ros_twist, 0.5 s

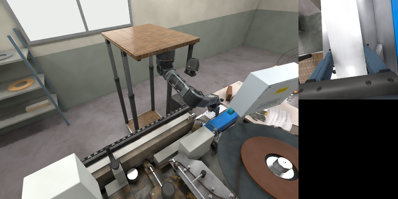R 668 310 39, 0 34 -94, 100 0 0, 70. Camera 1133 -638 985, -67 38 -64, 53 85 -5

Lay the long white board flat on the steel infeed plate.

twist: {linear: {x: 0.000, y: 0.000, z: -0.008}, angular: {x: 0.00, y: 0.00, z: 0.00}}
gripper: {position: 0.083}
